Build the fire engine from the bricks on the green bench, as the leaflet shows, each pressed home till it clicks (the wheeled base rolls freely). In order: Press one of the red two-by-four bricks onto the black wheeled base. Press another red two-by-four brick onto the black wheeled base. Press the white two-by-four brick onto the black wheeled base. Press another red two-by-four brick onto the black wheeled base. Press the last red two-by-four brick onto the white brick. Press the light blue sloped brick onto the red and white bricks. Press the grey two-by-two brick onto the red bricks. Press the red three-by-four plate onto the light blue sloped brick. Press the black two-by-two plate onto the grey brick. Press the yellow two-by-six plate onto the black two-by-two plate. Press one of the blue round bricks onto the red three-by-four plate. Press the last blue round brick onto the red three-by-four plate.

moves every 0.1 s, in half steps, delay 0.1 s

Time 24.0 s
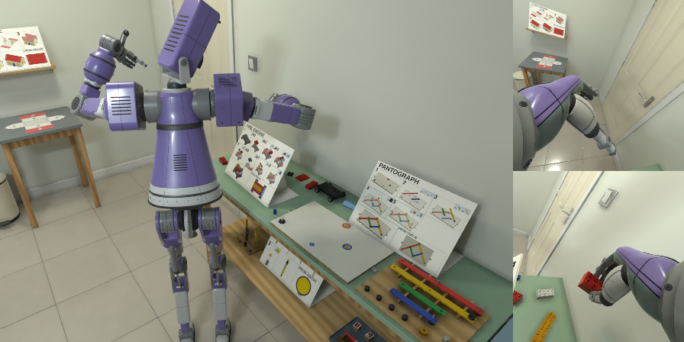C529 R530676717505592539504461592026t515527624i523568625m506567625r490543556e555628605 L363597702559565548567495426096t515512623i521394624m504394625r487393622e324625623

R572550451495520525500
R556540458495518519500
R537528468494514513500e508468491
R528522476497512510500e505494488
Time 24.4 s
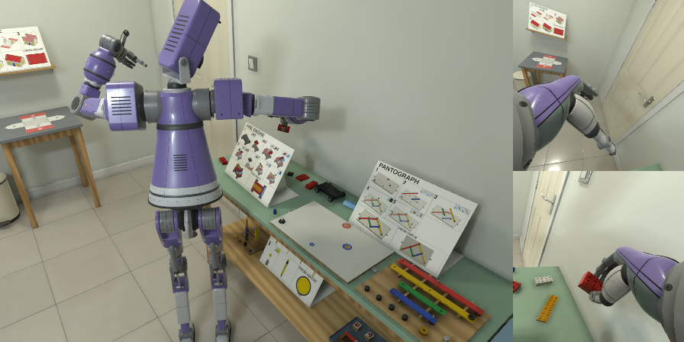C529 R543685707495593536521466592026t515527624i523568625m506567625r490543556e558618601 L363597702558565548567495426096t515512623i521394624m504394625r487393622e324625623

R529522475495512509500e504510477
R533524473494512511500e501522470
R546530457492520516500t500525492m500488495e500532459
R560540441488530521500e500530450
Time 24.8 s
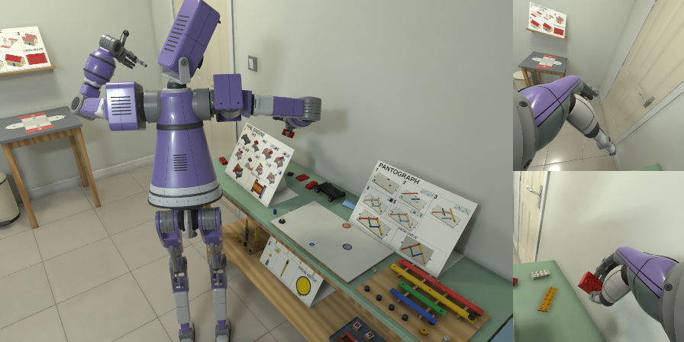C529 R549690702490594534533471590026t515527624i523568625m506567625r490543556e558622594 L363597702558565548567495426096t515512623i521394624m504394625r487393622e324625623

R567546428483536520500e500520450
R566544427479538519500
R561544423477540518500
R560540422479542513500
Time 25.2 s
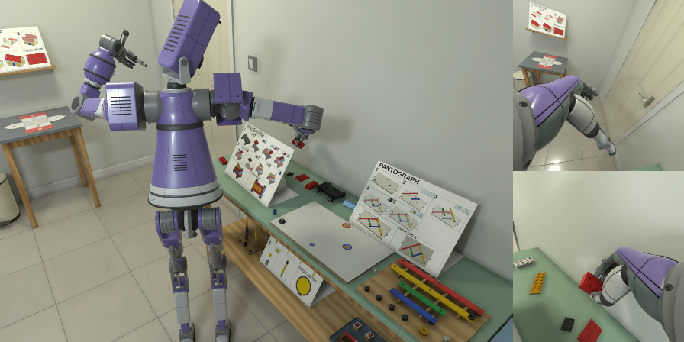C529 R563699686483595525559490580026t514527624i523568625m506568625r490543556e558626585 L363597702558565548567495426096t515512623i521394624m504394625r487393622e324625623

R559540419475540508500
R558538421476536504500
R560540422477532499500
R558544421478528495500t503524492i499489497m499487495
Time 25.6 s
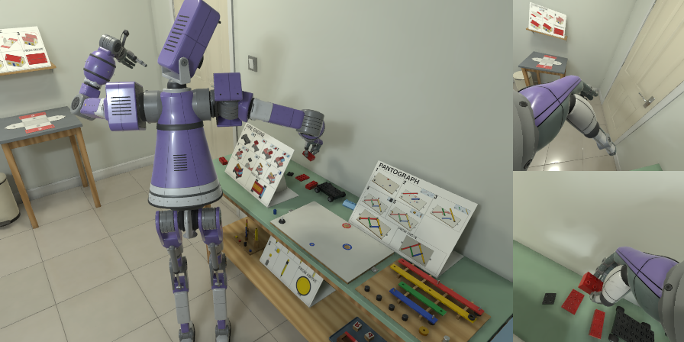C529 R575708668483598514579505561026t514527624i523568625m506568625r490543556e557628578 L363597702558565548567495426096t515512623i521394624m504394625r487393622e324625623

R561546423481522489500
R560548428484512484500
R553550443490502484500
R547552456493494484500
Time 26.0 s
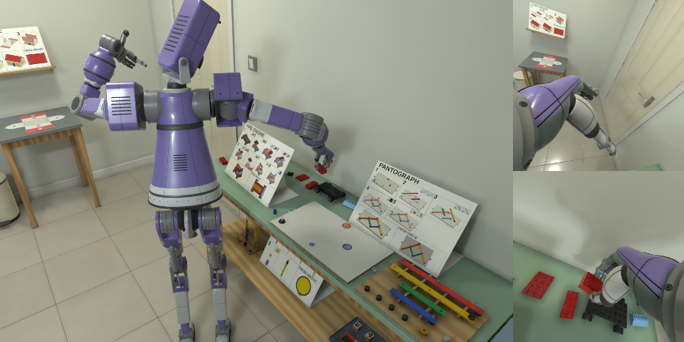C529 R588718652492600503587505549026t514527624i524568625m506568625r490543556e556630575 L363597702558565548567495426096t515512623i521394624m504394625r487393622e324625623

R533546473495492488500
R519536487498494493500
R507520495
hold
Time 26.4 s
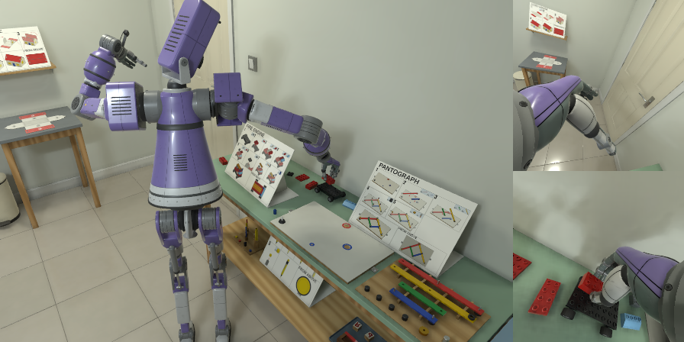C529 R595727646499600500585501553026t514527624i524568625m506568625r490543556e555634576 L363597702558565548567495426096t515512623i521394624m504394625r487393622e324625623

R500502500501500498500
hold
hold
hold
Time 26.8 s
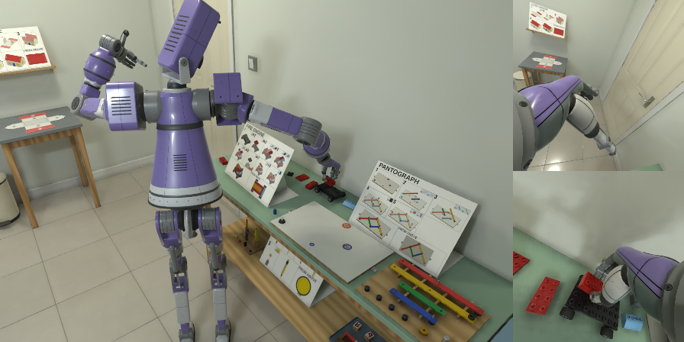C529 R595727646500600500585500553026t514527624i524568625m506568625r490543556e554634576 L363597702558565548567495426096t515512623i521394624m504394625r487393622e324625623

Rt504525492
hold
hold
hold
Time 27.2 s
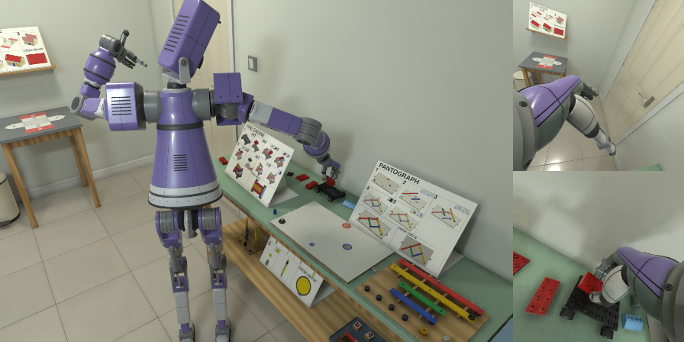C529 R595727646500600500585500553026t515527624i524568625m506567625r490543556e554634576 L363597702558565548567495426096t515512623i521394624m504394625r487393622e324625623

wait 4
R500506503497496500500
R501514506496494499500
R501518506
R500518503
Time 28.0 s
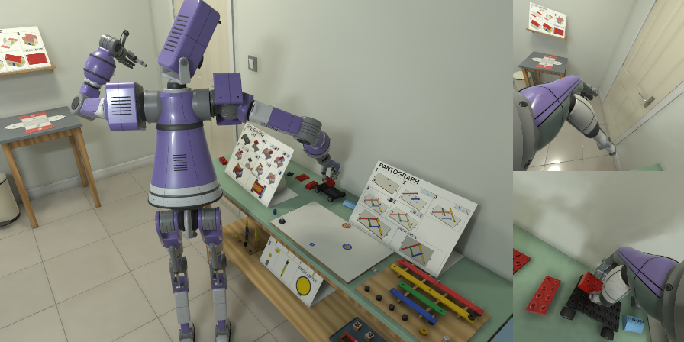C529 R595729647500600498584501555026t515527624i524568625m506567625r490543556e555634578 L363597702558565548567495426096t515512623i521394624m504394625r487393622e324625623

R500514500
R500508500
R500506500500498500500
R503506500500496500500
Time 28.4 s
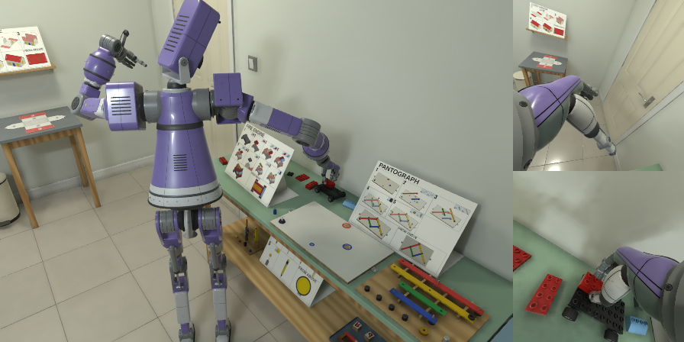C529 R595731647501600498584500555026t516526624i524568625m506567625r490543556e554637579 L362597702558565548567495426096t515512623i521394624m504394625r487393622e324625623

R500504497
R498504496t501525492m500489497
R500506497500504500500
R501506498500510500500
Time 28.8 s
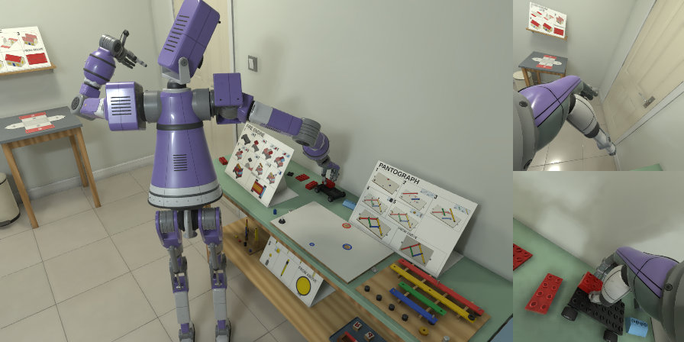C529 R595731647501600498583500556026t516526624i524568625m506567625r490543556e554637579 L363597702558565548567495426096t515512623i521394624m504394625r487393622e324625623

R500506497
R498506499500500503500
hold
R500506497500496500500
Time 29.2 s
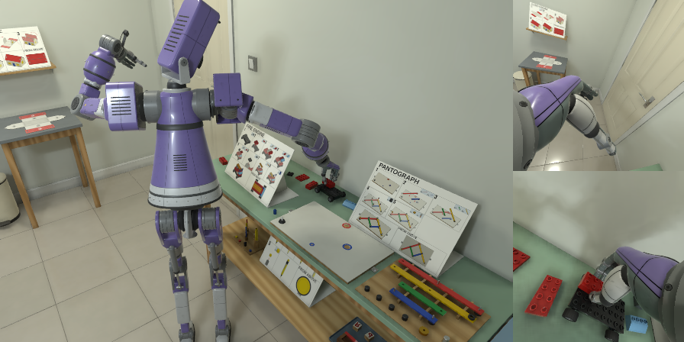C529 R595731648501600499584500554026t515527624i524568625m506567625r490543556e554637579 L362597702558565548567495426096t515512623i521394624m504394625r487393622e324625623

hold
hold
hold
hold
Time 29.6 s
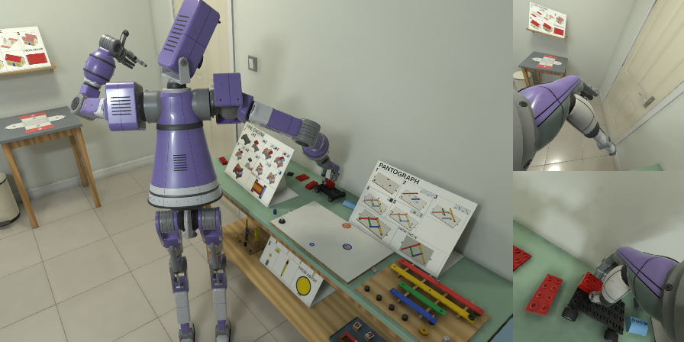C529 R595731648501600499583500555026t516527624i524568625m506567625r490543556e554637579 L362597702558565548567495426096t515512623i521394624m504394625r487393622e324625623

hold
R501502498
R500496500
R500496500499496502500
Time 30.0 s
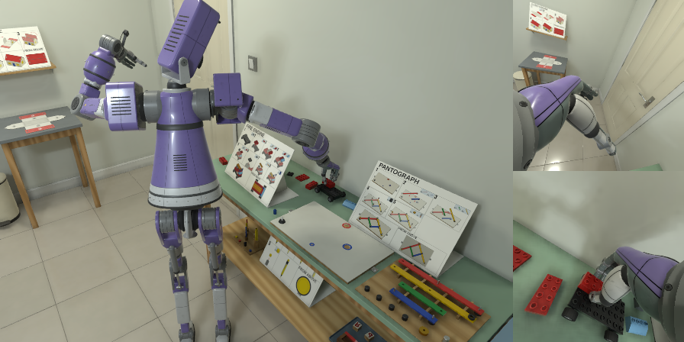C529 R595731647501600499583500555026t516527624i524568625m506567625r490543556e554636579 L362597702558565548567495426096t515512623i521394624m504394625r487393622e324625623

R501500498500492500500
hold
R501502498
R500504500
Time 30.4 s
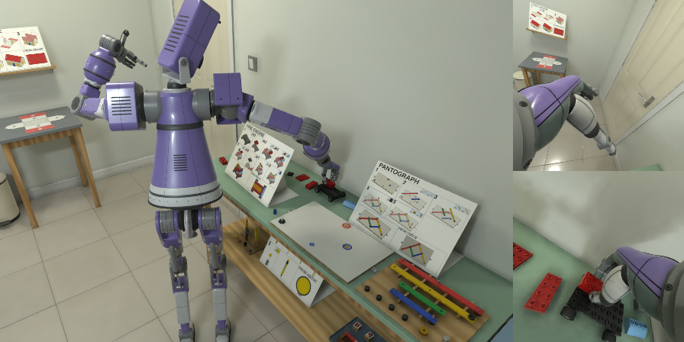C529 R595731647501600499581500558026t515527624i524568625m506567625r490543556e554636579 L363597702558565548567495426096t515512623i521394624m504394625r487393622e324625623

R500508500
R502506501500498500500
R503504500499496502500
R501504498t500525492
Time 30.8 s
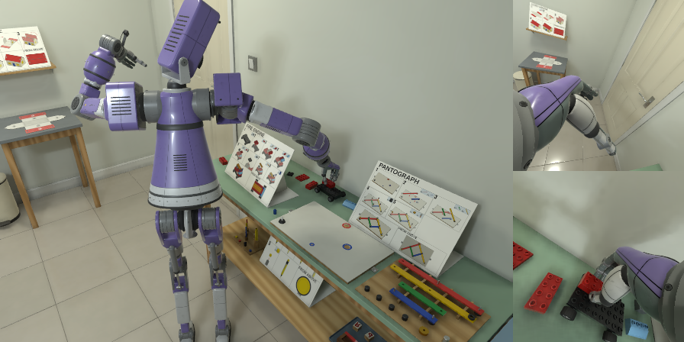C529 R595732648501600499581500559026t516526624i524568625m506567625r490543556e554636579 L362597702558565548567495426096t515512623i521394624m504394625r487393622e324625623

R498504496
R500504497502504501500
R501504498502510501500
hold
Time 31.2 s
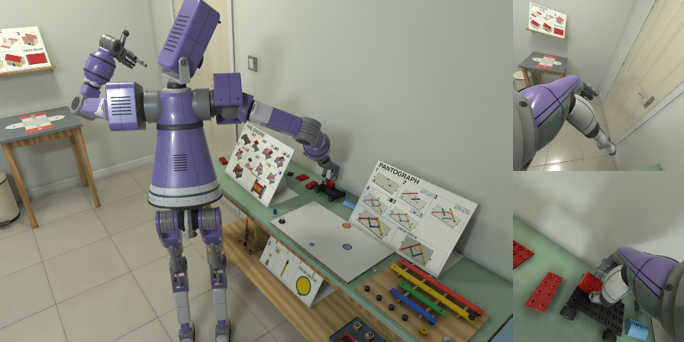C529 R595732647500600499582500558026t515526624i524568625m506567625r490543556e554636579 L363597702558565548567495426096t515512623i521394624m504394625r487393622e324625623

R498506499500500500500
R498506499498496499500
R501506498500496500500
hold
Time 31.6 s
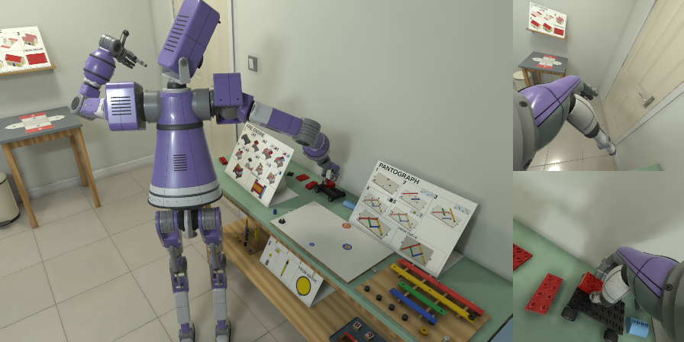C529 R595732648501600499582500557026t515527624i524568625m506567625r490543556e554636579 L362597702558565548567495426096t515512623i521394624m504394625r487393622e324625623

hold
hold
hold
hold
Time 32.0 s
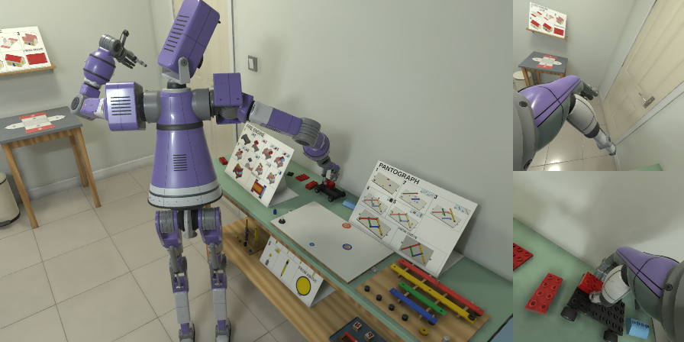C529 R595732647501600499582500558026t515526624i524568625m506567625r490543556e554636579 L362597702558565548567495426096t515512623i521394624m504394625r487393622e324625623

R500512497t503536485i498483494m499483493
R498518496t504542480i498479492m499480491
R498522493t504543479
R498526493
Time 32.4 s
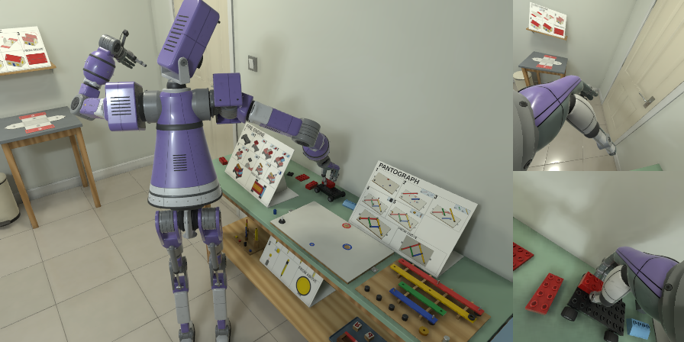C529 R595732648501600500582499558025t515527624i524567625m506567625r490543556e554637579 L362597702559565548567495426096t515512623i521394624m504394625r487393622e324625623

R496530492
R496530489t506543478m500480491
hold
hold
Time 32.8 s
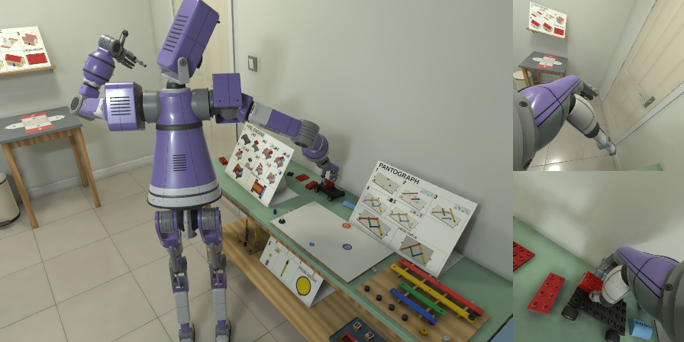C529 R594733648502600500582499558025t516528624i525568624m508567624r490543556e553638579 L362598702559565548567495426096t515512623i521394624m504394625r487393622e324625623

R500530487496500502500
hold
hold
hold
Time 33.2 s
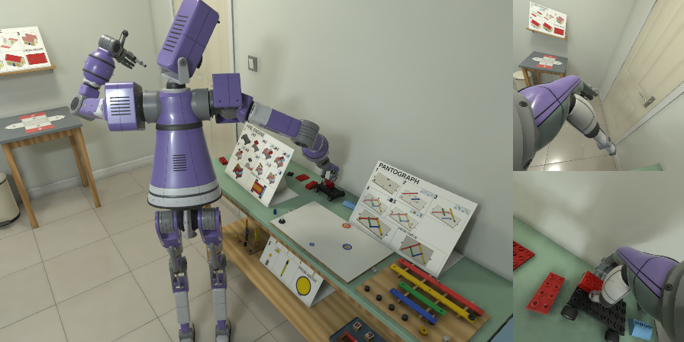C529 R594733648502600500581499558025t517527624i525567624m508567623r490543556e553638579 L362598702559565548567495426096t515512623i521394624m504394625r487393622e324625623

R502512491t501524493i498490498m498489497
R504500495t500501500i500500501m500499500
R501498498t500499500i500501500m501500500
Rt500499500m501501500
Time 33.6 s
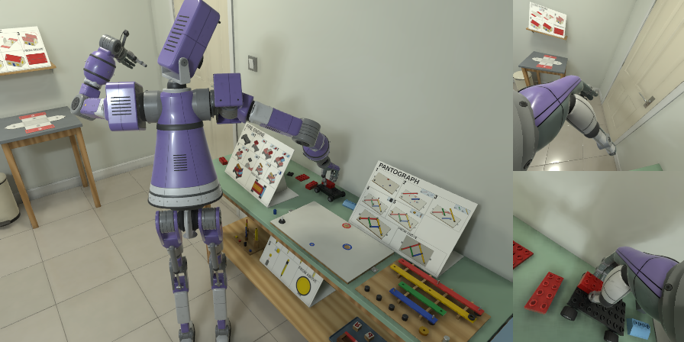C529 R595733648501600498582500558029t517524624i525568625m508568624r490543556e554637579 L363597702558565548567495426096t515512623i521394624m504394625r487393622e324625623

Rt500499499i500502499m500502499
Rt500499500i500502500m500502500
Rt499493499i500507500m499508500r500499504
Rt499494500i499506501m499507501r500498506
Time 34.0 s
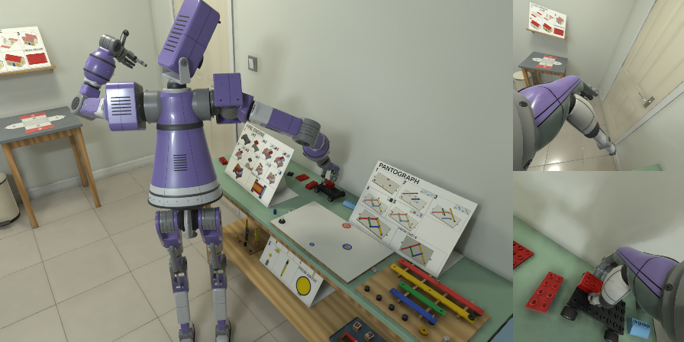C529 R595733647501600498582500558033t516523624i525571625m508570624r490543556e554637579 L363597702558565548567495426096t515512623i521394624m504394625r487393622e324625623

Rm498504501r500498507
Rt499499501i499500501m499500501r500499505
Rr500500504
Rr500500502
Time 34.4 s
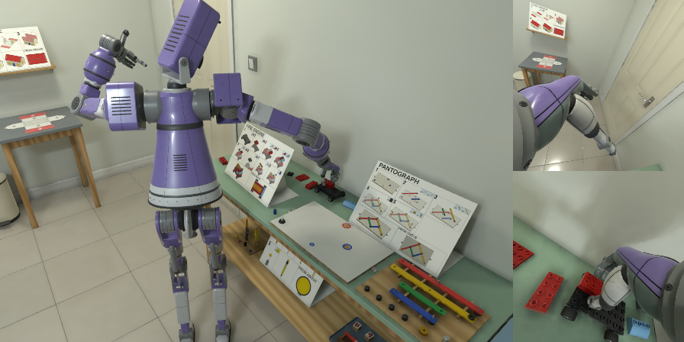C529 R595733648501600498582500558043t515517624i524575626m507575625r490540565e554637579 L363597702558565548567495426096t515512623i521394624m504394625r487393622e324625623

Rt500501500
Rr500500501
R500498500t500498500i500503500m500503500
R500482500t500492500i500508500m500508500
R497464503502498501500t500487500i500513500m500513500
R483448514506492502500t500485500i500515500m500515500
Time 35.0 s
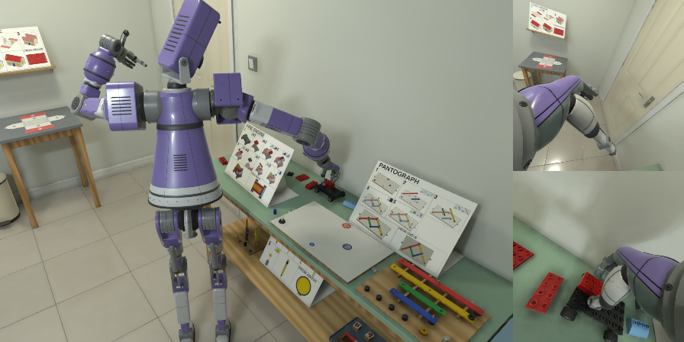C529 R595730648501600499581500558052t515513625i524581626m507581625r490541566e555633579 L363597702558565548567495426096t515512623i521394624m504394625r487393622e324625623

R465442533511484506500e507468480
R447450552515476510500e499490479
R437462567519472511500e495512488
R432470576522472511500
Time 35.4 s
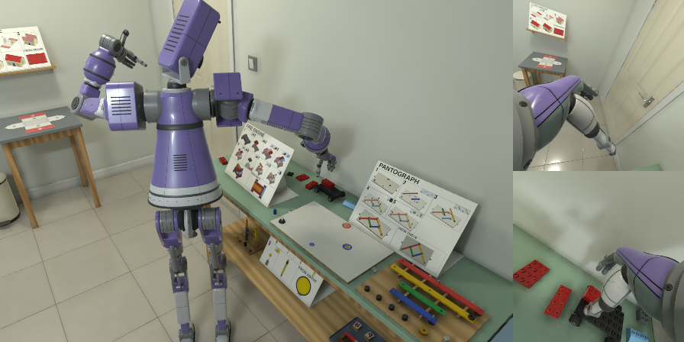C529 R586719656495600507573498569078t515501625i524593626m507593625r490541566e555631575 L363597702558565548567495426096t515512623i521394624m504394625r487393622e324625623

R432472579521472509500
R431474580519472508500
R432474582519472508500
R432474582520472507500
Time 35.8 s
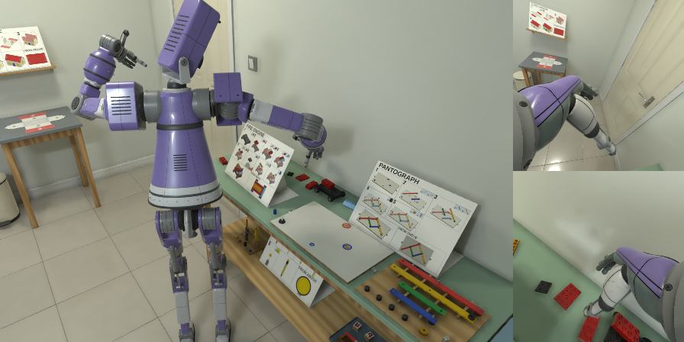C529 R571713674486597520557491581078t515500624i524593626m507593625r490541566e556630582 L363597702558565548567495426096t515512623i521394624m504394625r487393622e324625623

R432472582520474504500
R434472580519476503500
R434472580517476504500
R434472580516476503500
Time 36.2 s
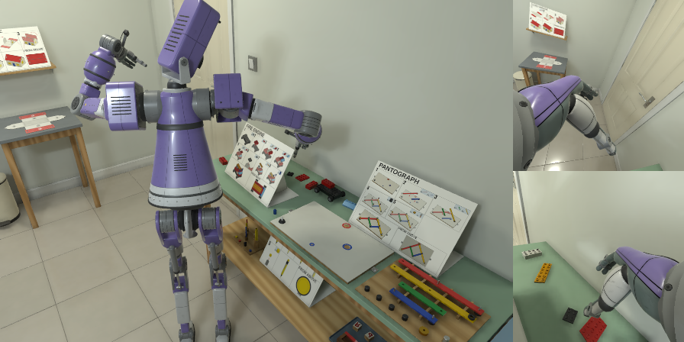C529 R556707692479593530541480589078t515500624i524593626m507593625r490541566e556631592 L363597702558565548567495426096t515512623i521394624m504394625r487393622e324625623

R432472579516476500500
R432472579517478498500
R428470581517478498500
R429470576515478497500
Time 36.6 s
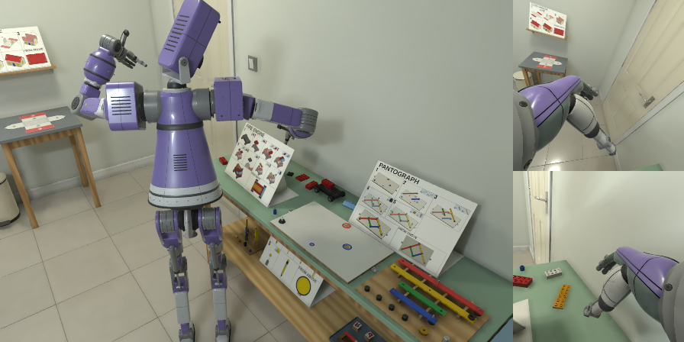C529 R541701710473589537525470592078t515500624i524593626m507593625r490541566e553634605 L363597702558565548567495426096t515512623i521394624m504394625r487393622e324625623

R429470576515478497500
R427472575514480496500
R426470574512480495500
R420472571511478493500
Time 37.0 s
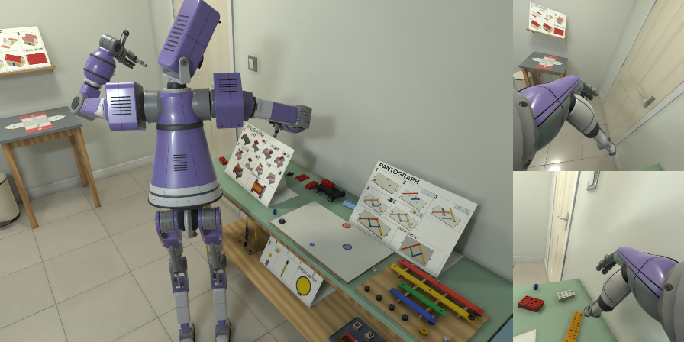C529 R525694726469586541510460591078t515500624i524593626m507593625r490541566e548633620 L363597702558565548567495426096t515512623i521394624m504394625r487393622e324625623

R420470571510480491500
R414472569509480486500
R411478564507480485500
R406480557506480484500
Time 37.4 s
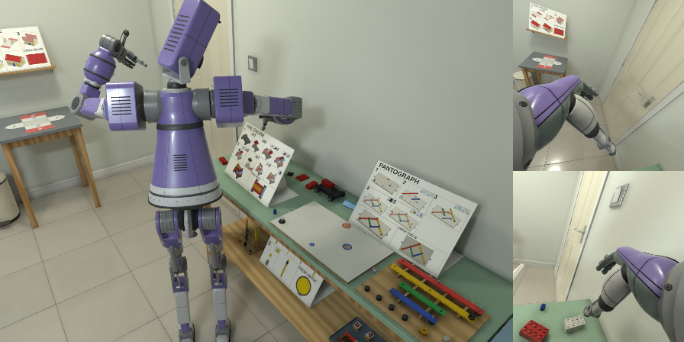C529 R508688741470585543492453588078t515500624i524593626m507593625r490541566e539628636 L363597702558565548567495426096t515512623i521394624m504394625r487393622e324625623

R399484549501480480500
R398496532496480476500
R394508518493482474500
R395526498487486471500
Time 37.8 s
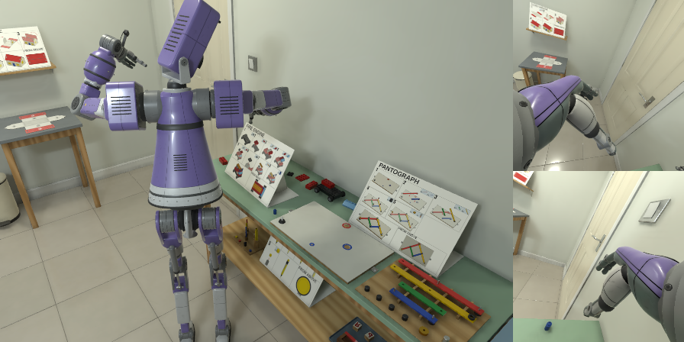C529 R486687750477590538472456585078t515500624i524593626m507593625r490541566e526623650 L363597702558565548567495426096t515512623i521394624m504394625r487393622e324625623

R399540478483488468500e447496536
R415554461482492469500e455504525
R429566451482496472500
R441576443482498475500
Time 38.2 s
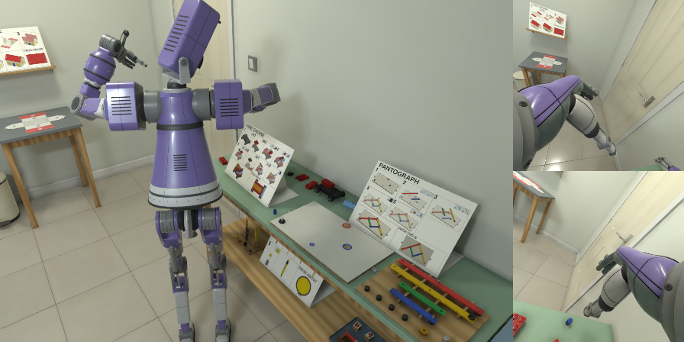C529 R467697745496597525457475587078t515500624i524593626m507593625r490541566e516624656 L362597702558565548567495426096t515512623i521394624m504394625r487393622e324625623

R452580442485500477500
R459588443487502479500
R467592446487502481500
R476588457489502485500
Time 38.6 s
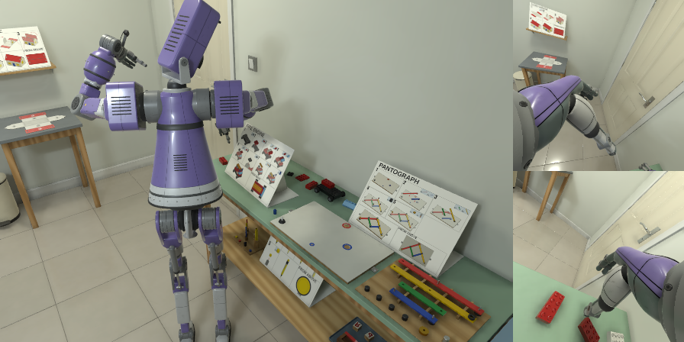C529 R457715732512598514455493589078t515500624i524593626m507593625r490541566e507633658 L363597702558565548567495426096t515512623i521394624m504394625r487393622e324625623

R484584466493502489500
R493566481497500495500
R496546492
R498524499500500500500
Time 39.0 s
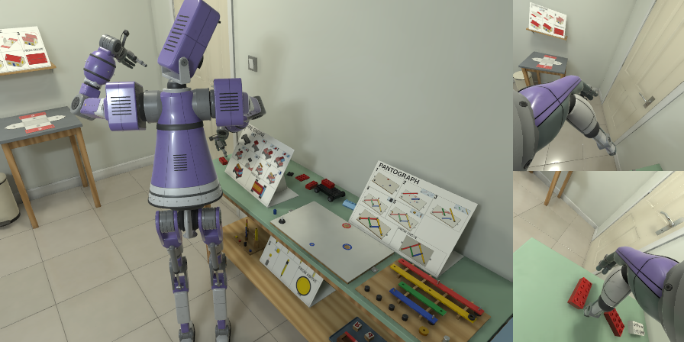C529 R455731726518598509455500589078t515500624i524593626m507593625r490541566e500641657 L363597702558565548567495426096t515512623i521394624m504394625r487393622e324625623

hold
R500500500
hold
hold
hold
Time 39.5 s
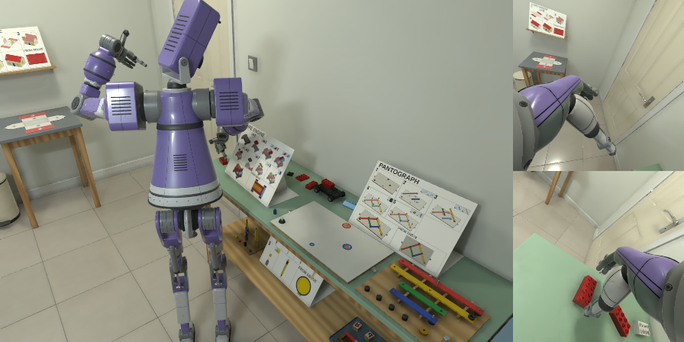C529 R454733726518598509455500589078t515500624i524593626m507593625r490541566e500642657 L363597702558565548567495426096t515512623i521394624m504394625r487393622e324625623

R500512497
R501524496
R499528494
R501526498t500502500i500499500m500497500
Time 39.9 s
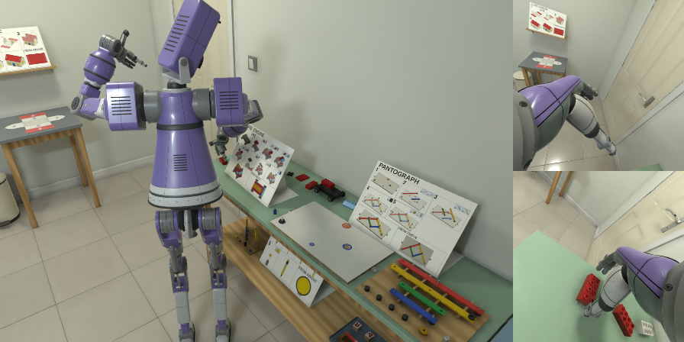C529 R455737725518598509455500589078t515500624i524593626m507593625r490541566e498644656 L363597702558565548567495426096t515512623i521394624m504394625r487393622e324625623

R500522500t500505500i500497500m500495500
R498520499m500495500
R500510500t500504500i500497500m500495500
R500504500t500504500i500497500m500495500
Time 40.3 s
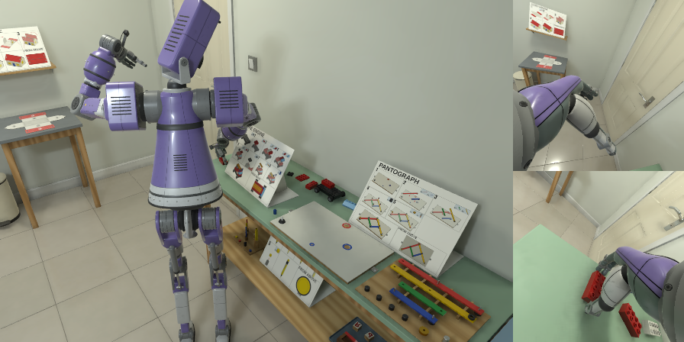C529 R454741725518598509455500589070t515505624i524591626m507589625r490541566e496647655 L363597702558565548567495426096t515512623i521394624m504394625r487393622e324625623

Rt500504500i500497500m500495500
Rt500504500i500497500m500495500
Rt500504500i500497500m500499500
Rt500499500i500497500
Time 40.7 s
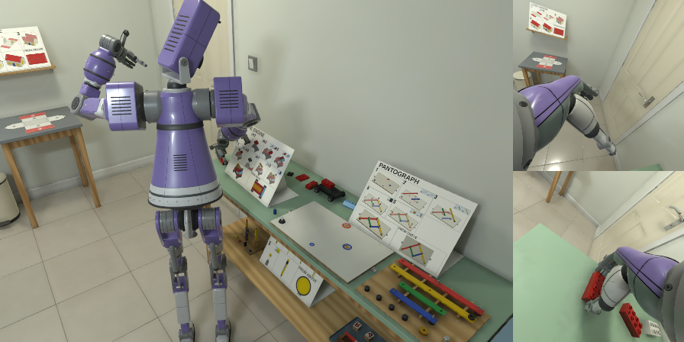C529 R454741725518598509455500589062t515508624i524586626m507584625r490541566e496647655 L363597702558565548567495426096t515512623i521394624m504394625r487393622e324625623

Ri500496500
hold
Ri500496500
Rt500505500i500499500m500498500
Rt501516499i499495499m500493499r500500498
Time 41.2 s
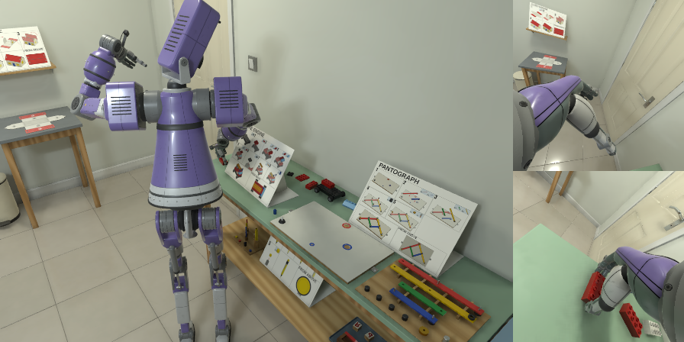C529 R454741725518598509455500589062t515506624i524583626m507584625r490541566e496647655 L363597702558565548567495426096t515512623i521394624m504394625r487393622e324625623

Rt501526497i499490499m499489498r500500497
R500496500t501526497i499488499m499487498r500500497
R500482500t502527496i499485498m500485497r500500497
R502462501t502527496m500485497r500500497
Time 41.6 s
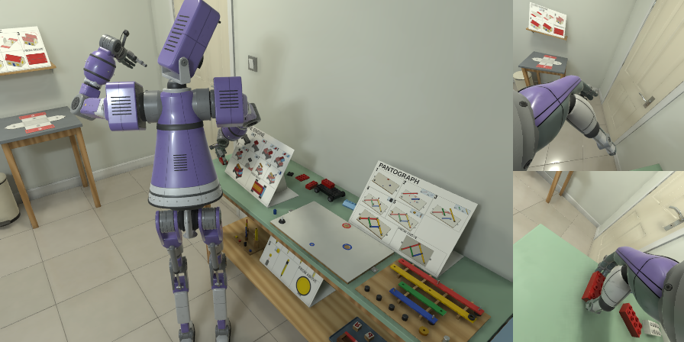C529 R454739725518598509455500589058t515510624i524583625m506583625r490541563e497646655 L363597702558565548567495426096t515512623i521394624m504394625r487393622e324625623

R502440501r500500497
R503422500r500500497
R508404499502502501500
R515396497500502503500r500501497
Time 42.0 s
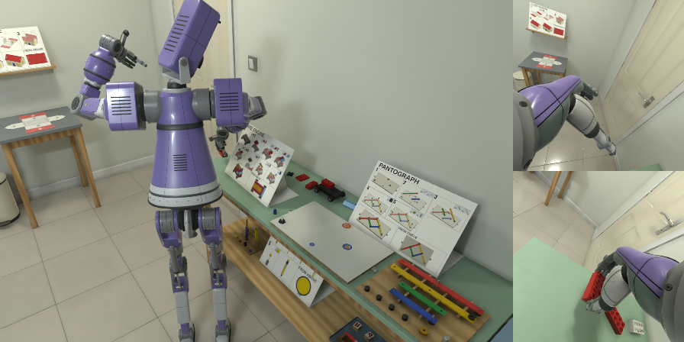C529 R455723725518598510456499590058t515509624i524582625m506582625r490541559e506636657 L363597702559565548567495426096t515512623i521394624m504394625r487393622e324625623

R521392497502502504500
R527394496503504505500
R532396496502506507500r500501499e557438485
R538396495504506508500e558438480
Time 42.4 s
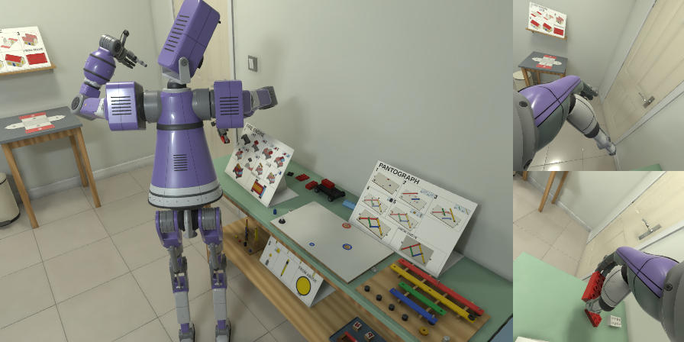C529 R461701724514598512459495591058t515509624i524582625m506582625r490542557e519623655 L363597702559565548567495426096t515512623i521394624m504394625r487393622e324625623

R546400491505508507500
R553408487506510508500
R560410487508512509500
R569418482505514509500
